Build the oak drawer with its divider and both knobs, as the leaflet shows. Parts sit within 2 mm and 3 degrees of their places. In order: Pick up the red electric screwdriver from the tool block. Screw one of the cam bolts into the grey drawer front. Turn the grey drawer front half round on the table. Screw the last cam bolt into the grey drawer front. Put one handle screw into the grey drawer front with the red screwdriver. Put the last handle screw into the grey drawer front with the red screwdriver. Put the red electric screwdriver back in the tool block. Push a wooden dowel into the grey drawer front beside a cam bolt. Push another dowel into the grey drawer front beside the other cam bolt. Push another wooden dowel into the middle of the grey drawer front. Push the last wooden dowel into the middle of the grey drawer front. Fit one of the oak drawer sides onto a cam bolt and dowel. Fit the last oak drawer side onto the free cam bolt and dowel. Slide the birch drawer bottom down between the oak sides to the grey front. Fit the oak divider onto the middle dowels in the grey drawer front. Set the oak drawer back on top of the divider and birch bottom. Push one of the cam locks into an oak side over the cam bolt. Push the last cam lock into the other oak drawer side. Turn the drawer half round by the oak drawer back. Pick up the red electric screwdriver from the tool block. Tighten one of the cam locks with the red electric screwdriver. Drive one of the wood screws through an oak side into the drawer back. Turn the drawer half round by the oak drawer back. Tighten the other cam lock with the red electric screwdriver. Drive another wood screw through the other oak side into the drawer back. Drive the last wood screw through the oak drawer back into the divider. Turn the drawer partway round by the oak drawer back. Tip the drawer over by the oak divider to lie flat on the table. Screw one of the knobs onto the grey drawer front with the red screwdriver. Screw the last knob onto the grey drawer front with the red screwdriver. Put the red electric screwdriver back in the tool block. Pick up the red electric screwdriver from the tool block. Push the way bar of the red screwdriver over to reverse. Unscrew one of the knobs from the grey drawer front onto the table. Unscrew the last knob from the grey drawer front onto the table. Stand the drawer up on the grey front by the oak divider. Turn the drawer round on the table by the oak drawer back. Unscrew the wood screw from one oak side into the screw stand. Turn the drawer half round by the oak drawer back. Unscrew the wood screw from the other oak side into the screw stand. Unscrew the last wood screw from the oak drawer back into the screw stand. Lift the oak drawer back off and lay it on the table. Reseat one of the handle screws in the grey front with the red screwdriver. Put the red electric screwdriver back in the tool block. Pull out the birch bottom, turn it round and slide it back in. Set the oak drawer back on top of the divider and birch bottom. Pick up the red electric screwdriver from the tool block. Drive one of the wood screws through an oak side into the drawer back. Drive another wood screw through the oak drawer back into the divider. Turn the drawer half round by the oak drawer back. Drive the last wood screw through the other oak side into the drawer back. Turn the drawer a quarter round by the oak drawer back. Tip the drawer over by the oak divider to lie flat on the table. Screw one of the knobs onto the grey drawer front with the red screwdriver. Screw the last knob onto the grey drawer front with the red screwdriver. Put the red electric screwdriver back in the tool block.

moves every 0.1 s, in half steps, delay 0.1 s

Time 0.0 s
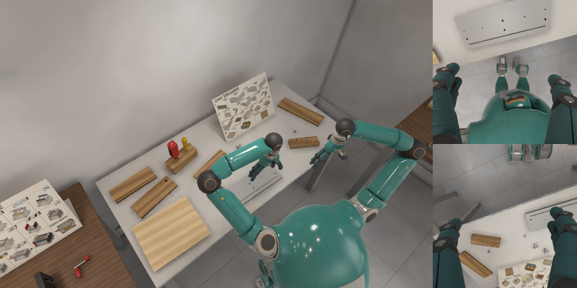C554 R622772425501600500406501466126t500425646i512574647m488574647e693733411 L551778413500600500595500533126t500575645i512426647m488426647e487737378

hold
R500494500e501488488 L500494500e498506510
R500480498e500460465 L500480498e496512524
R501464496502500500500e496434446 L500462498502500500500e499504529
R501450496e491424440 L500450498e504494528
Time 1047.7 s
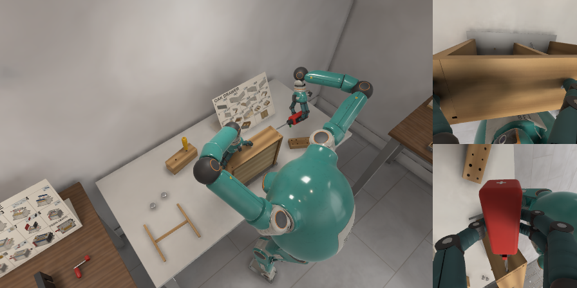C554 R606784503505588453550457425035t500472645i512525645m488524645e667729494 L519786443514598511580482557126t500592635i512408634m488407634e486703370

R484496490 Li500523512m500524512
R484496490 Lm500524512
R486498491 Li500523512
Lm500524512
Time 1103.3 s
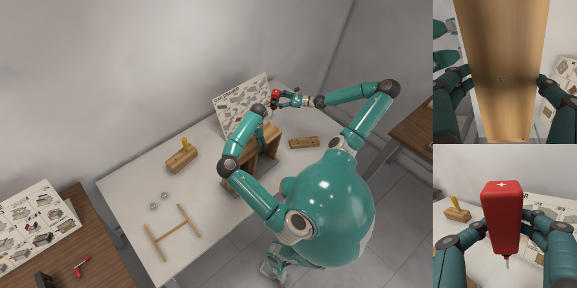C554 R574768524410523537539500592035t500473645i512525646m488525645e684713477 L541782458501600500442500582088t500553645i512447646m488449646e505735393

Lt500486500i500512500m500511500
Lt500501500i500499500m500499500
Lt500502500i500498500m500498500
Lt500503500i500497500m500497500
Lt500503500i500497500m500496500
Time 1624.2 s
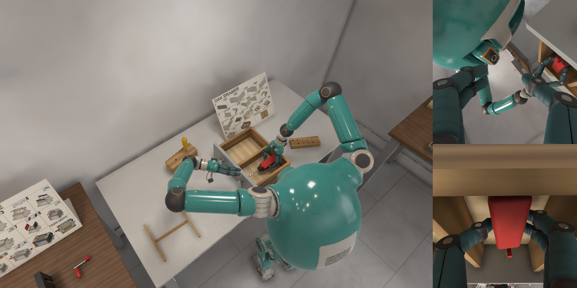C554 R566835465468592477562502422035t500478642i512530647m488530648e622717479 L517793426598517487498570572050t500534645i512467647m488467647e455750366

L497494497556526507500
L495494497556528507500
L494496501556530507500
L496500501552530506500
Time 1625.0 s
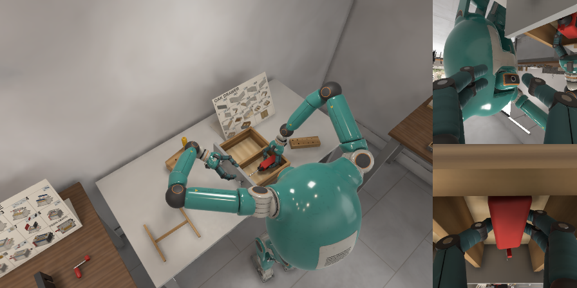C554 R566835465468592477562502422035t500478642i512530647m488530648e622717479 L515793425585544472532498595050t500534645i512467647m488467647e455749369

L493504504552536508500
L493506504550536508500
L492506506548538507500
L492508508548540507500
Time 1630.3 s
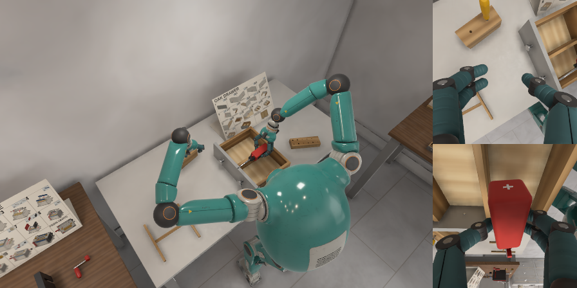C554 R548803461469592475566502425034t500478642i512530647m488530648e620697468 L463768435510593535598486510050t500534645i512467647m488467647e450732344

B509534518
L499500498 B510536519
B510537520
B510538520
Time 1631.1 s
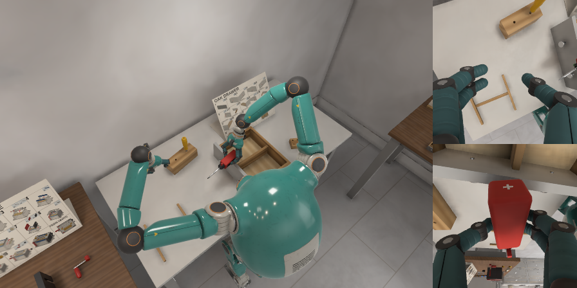C554 R507804450472592471574502433034t500478642i512530647m488530648e578697465 L425768414506593536597486522050t500534645i512467647m488467647e423732322

B509535518
B509533517
B508530516
B507527515
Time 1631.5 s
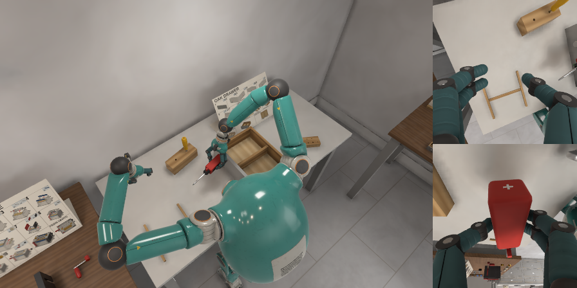C554 R487804443474592470578502437034t500478642i512530647m488530648e557697462 L408768402504593536595486527050t500534645i512467647m488467647e411732310

B506523513
B506520511
B505516508
B503511506
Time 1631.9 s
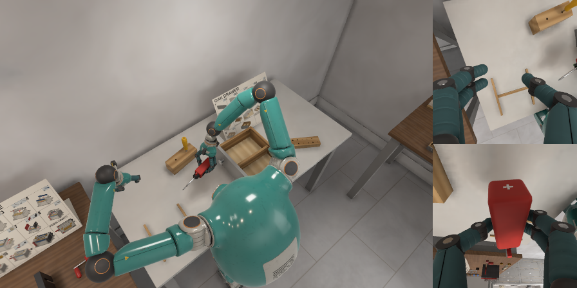C554 R475804437475592469580502440034t500478642i512530647m488530648e543697459 L397768394502593536594486530050t500534645i512467647m488467647e403732301

B502507504
hold
hold
hold
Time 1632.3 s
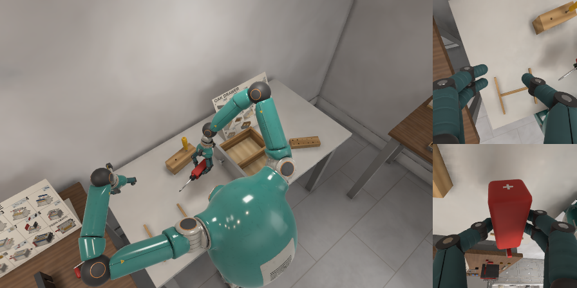C554 R472804436475592469581502441034t500478642i512530647m488530648e538697458 L394768392502593536594486531050t500534645i512467647m488467647e400732299

R489494493498496508500
R475488482498490516500e511520523
R456482469496480528500
R437474461495474540500
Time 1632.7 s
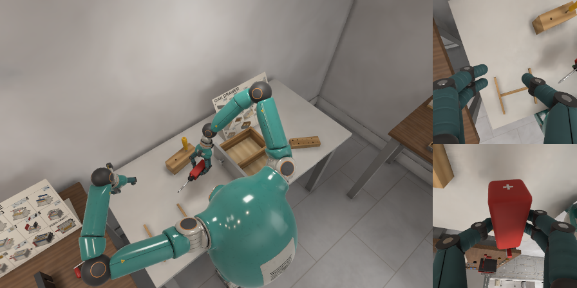C554 R468802434470589466583508445034t500478642i512530647m488530648e540699460 L394768392502593536594486531050t500534645i512467647m488467647e400732299

R426468458499472549500
R417462460504472554500
R415460470509476558500
R416460482517482557500
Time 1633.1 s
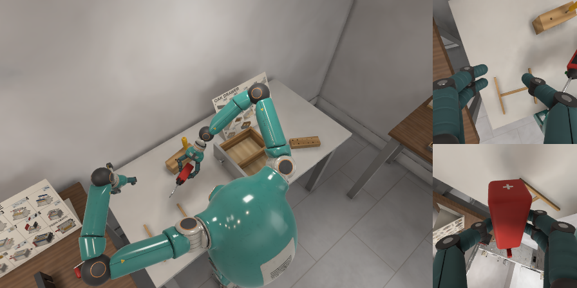C554 R451795425448575459584539463034t500478642i512530647m488530648e540707468 L394768392502593536594486531050t500534645i512467647m488467647e400732299

R417462495526486557500
R421464506533492553500
R430470518540498548500
R438474529546502542500e448456434
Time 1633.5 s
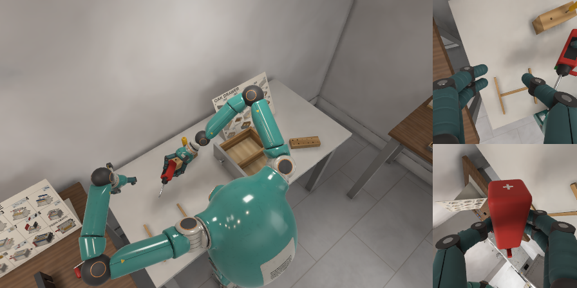C554 R433787425424557467564575482034t500478642i512530647m488530648e534710467 L394768392502593536594486531050t500534645i512467647m488467647e400732299

R448480537550508534500e445454421
R456486547553512527500e445462419
R465488553557514520500e451468421
R474494558559516512500e454478425
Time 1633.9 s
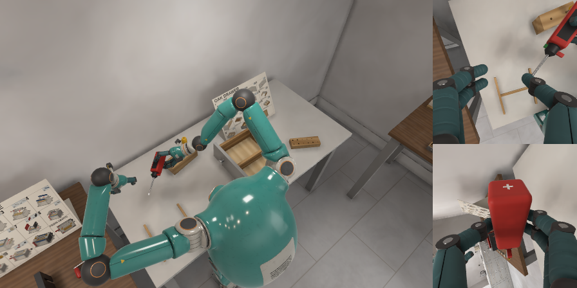C554 R422783434411545491544589512034t500478642i512530647m488530648e522701452 L394768392502593536594486531050t500534645i512467647m488467647e400732299

R484496558561516504500e460486433
R493500558560518498500e463492438
R503506558560518491500e465494438
R511504558561520486500e468496437
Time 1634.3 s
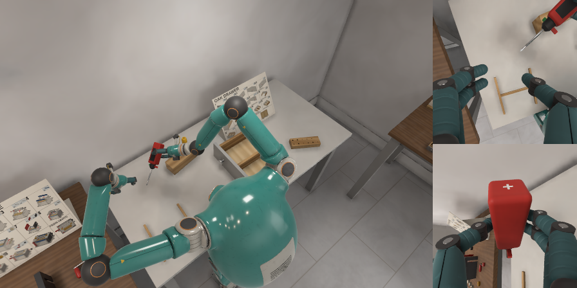C554 R419783447411541521546577544034t500478642i512530647m488530648e513698438 L394768392502593536594486531050t500534645i512467647m488467647e400733299

R520504556558520479500e471498438
R527508553558518472500e472504444
R532506549554518470500e477502447
R535506543551518465500e478508454
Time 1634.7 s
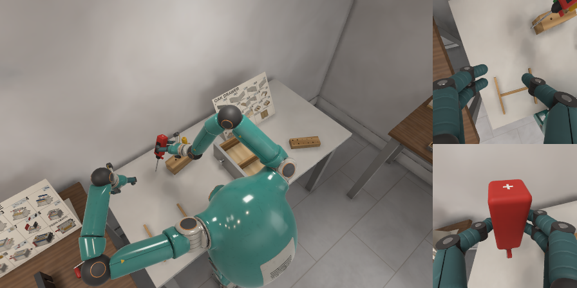C554 R423784459423540549563544564034t500478642i512530647m488530648e507697426 L394768392502593536594486531050t500534645i512467647m488467647e400732299

R538506540547516464500e480510461
R535502533541514464500e485508470
R528502523531510472500e489508485
R517502514520506484500e493508503
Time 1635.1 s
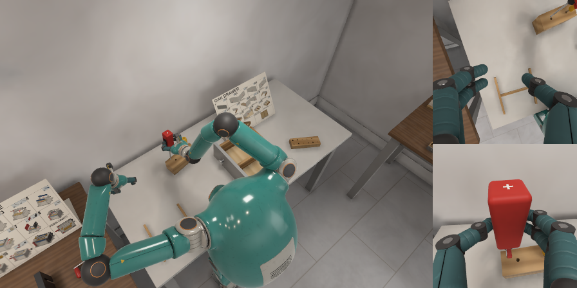C554 R431786467438539568576509564034t500478642i512530647m488530648e503699418 L394768392502593536594486531050t500534645i512467647m488467647e400732299

R511504507508504492500e498506510
R503498503
hold
hold
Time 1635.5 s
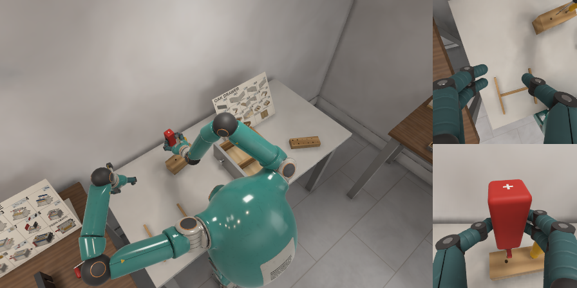C554 R433786469443537573578497562034t500478642i512530647m488530648e502700418 L394768392502593536594486531050t500534645i512467647m488467647e400732299

hold
hold
R498498500502500500500
hold
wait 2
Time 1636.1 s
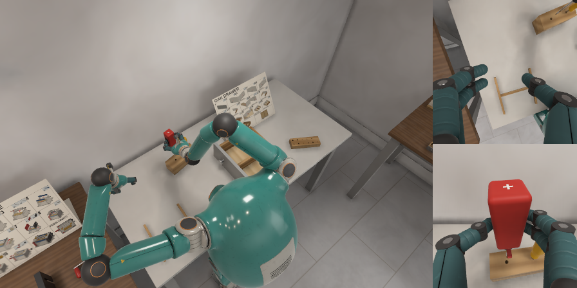C554 R433786469443537574578497562034t500478642i512530647m488530648e502700418 L394768392502593536594486531050t500534645i512467647m488467647e400732299

R500506498e498504508
R501512496e498508518
R501518494e497510522
R501518494e495512521
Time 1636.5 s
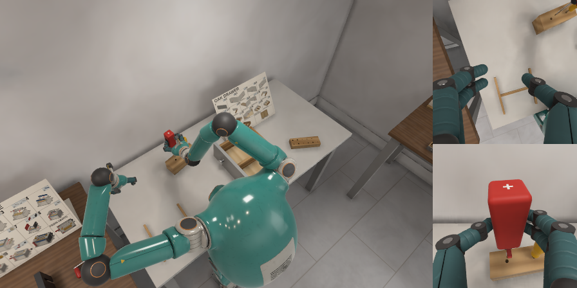C554 R433788468443537574578497562034t500478642i512530647m488530648e502701420 L394768392502593536594486531050t500534645i512467647m488467647e400732299

R501516496e496512524
R501512496e495514519
R502510499
R500500500
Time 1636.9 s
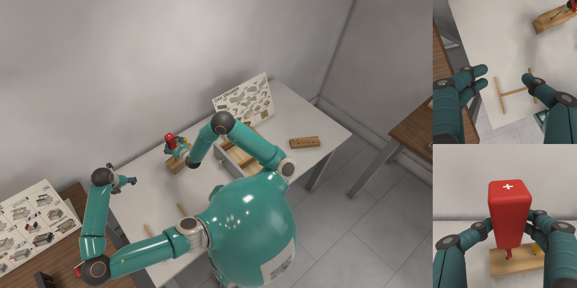C554 R433792467443537574579497562034t500478642i512530647m488530648e501704425 L394768392502593536594486531050t500534645i512467647m488467647e400732299

hold
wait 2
R500500498e502502509
R500504498e502504517
R500506500t500539476i500461484m500460483e501510523
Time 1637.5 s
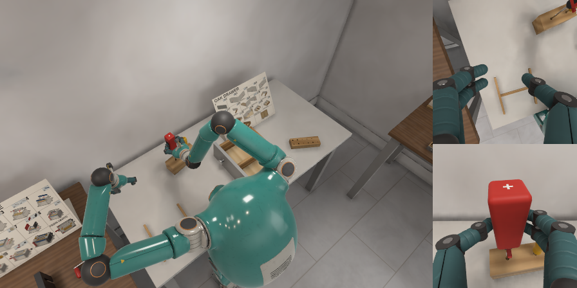C554 R433792467443537574578497562034t500478642i512530647m488530648e501705426 L394768392502593536594486531050t500534645i512467647m488467647e400732299

R500504500e501508521
R502508500e503508523
R500504500e502506517
Re501506513
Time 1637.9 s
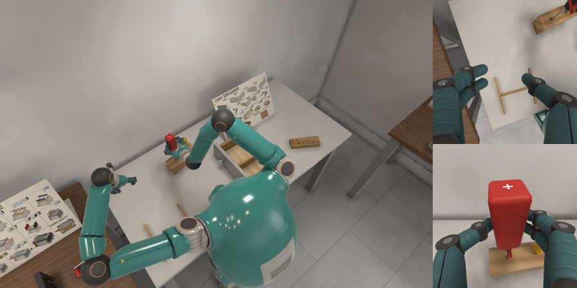C554 R433793468443537574579497562034t500478642i512530647m488530648e501706430 L394768392502593536594486531050t500534645i512467647m488467647e400732299

hold
R500498498
hold
hold
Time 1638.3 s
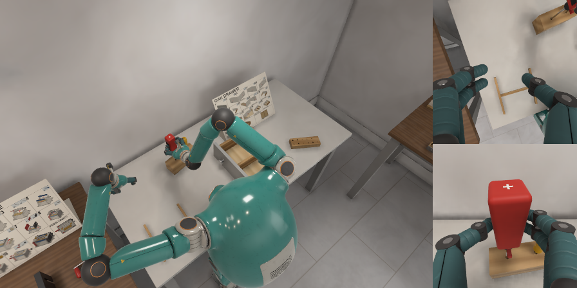C554 R433794468443537574578497562034t500478642i512530647m488530648e501707432 L394768392502593536594486531050t500534645i512467647m488467647e400732299

hold
R500508500
R500518500e495518519
R500530500e494532536
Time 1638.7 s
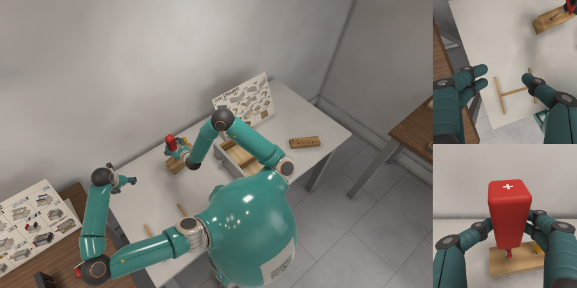C554 R433795467443537574578496562034t500478642i512530647m488530648e501708432 L394768392502593536594486531050t500534645i512467647m488467647e400732299

R502544499e490544543
R503562497497498497500e490554545
R500560500t500538478i500460482m500460482e491558547
R498528500e499536533
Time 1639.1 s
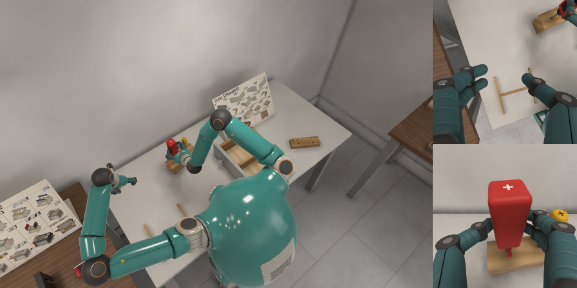C554 R433804468443537574578496562034t500478642i512530647m488530648e499717440 L394768392502593536594486531050t500534645i512467647m488467647e400733299

R503522497e497528520
R500508498e500514510
hold
hold
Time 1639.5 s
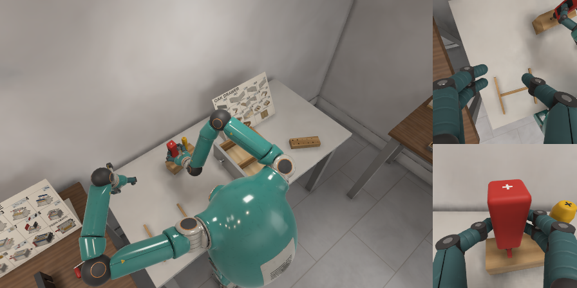C554 R433808468443537574578496562034t500478642i512529647m488530648e498723445 L394768392502593536594486531050t500534645i512467647m488467647e400732299

hold
R500500498t500530486i500469489m500469489
Rt500511497i500489498m500489498
Rt500499500i500501500m500501500
Rt500498500i500502500m500502500
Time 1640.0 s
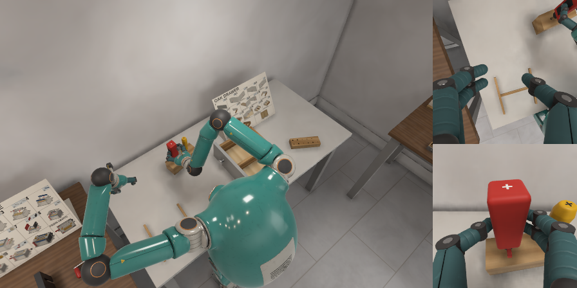C554 R433808468443537574578496562035t500478643i512530647m488530648e498723445 L394768392502593536594486531050t500534645i512467647m488467647e400732299

Rt500497500i500503500m500503500
Rt500497500i500503500m500503500
Rt500491501i500505499m500505499
R500500500t500491502i500504499m500503499
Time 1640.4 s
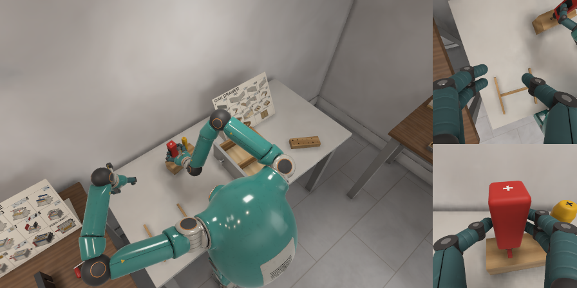C554 R433808467443537573578496562042t500474643i512534648m488534648e498723445 L394768392502593536594486531050t500534645i512467647m488467647e400732299

Rt500492502i500502499
Rt500495501m500500499
Ri500499500
hold
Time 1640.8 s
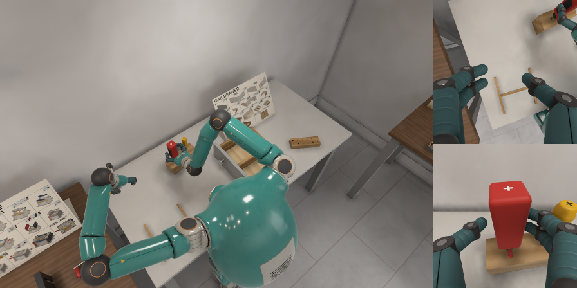C554 R433808467443537573578496562055t500465645i512537647m488536647e498723445 L394768392502593536594486531050t500534645i512467647m488467647e400732299

hold
R505498495t500497500i500502500m500502500
R511494486
R518486475
R527480465
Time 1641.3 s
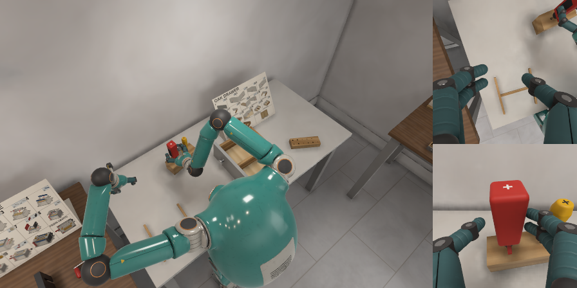C554 R435807465443537573578496562059t500461645i512537647m488537646e499722445 L394768392502593536594486531050t500534645i512467647m488467647e400732299

R532476458
R535474457
R532464460
R529454464
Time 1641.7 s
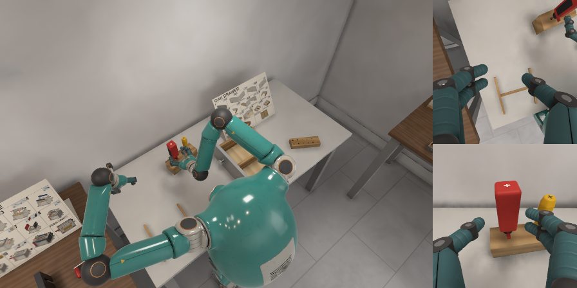C554 R442802457443537573578496563060t500461645i512538647m488538646e500717442 L394768392502593536594486531050t500534645i512467647m488467647e400732299

R524444469
R519444474
R513454480
R509470490
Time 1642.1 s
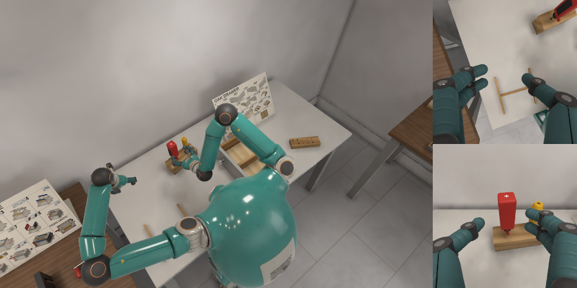C554 R446792451443537573578496563060t500461645i512538647m488538646e504707438 L394768392502593536594486531050t500534645i512467647m488467647e400732299

R505486495
R500494498
hold
hold
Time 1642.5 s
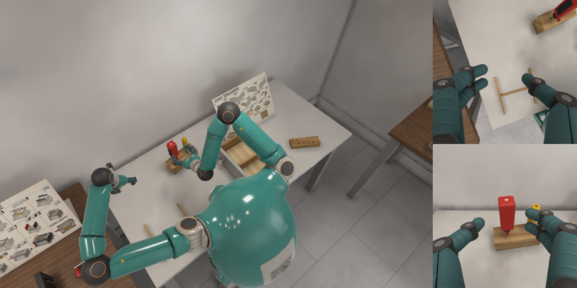C554 R447788449443537573578496563060t500461645i512538647m488538646e507704437 L394768392502593536594486531050t500534645i512467647m488467647e400732299

hold
hold
hold
hold
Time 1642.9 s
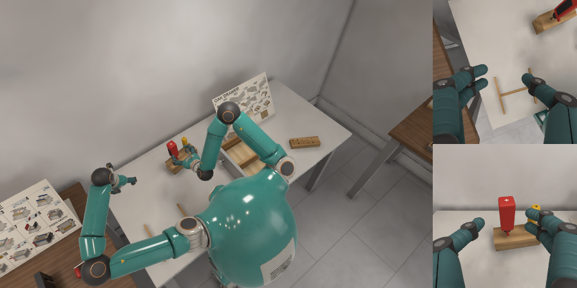C554 R447788449443537573578496562060t500461645i512538647m488538646e507704437 L394768392502593536594486531050t500534645i512467647m488467647e400732299

hold
hold
hold
hold
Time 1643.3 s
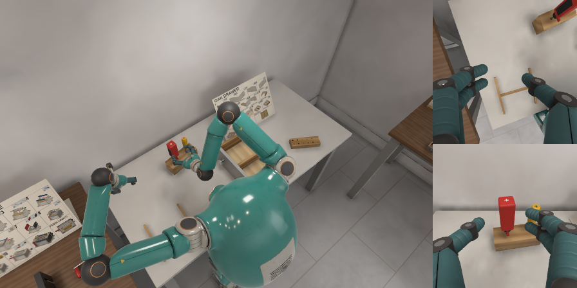C554 R447788449443537573578496562060t500461645i512538647m488538646e507704437 L394768392502593536594486531050t500534645i512467647m488467647e400732299

done
